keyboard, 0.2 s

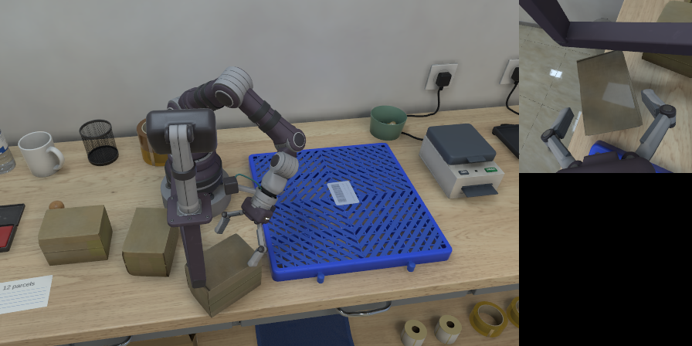R -45 652 530, -50 76 -41, -64 0 77, 92. Camera 757, 0 66 76, 100 -1 0

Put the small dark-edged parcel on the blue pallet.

> a7 f13 s5
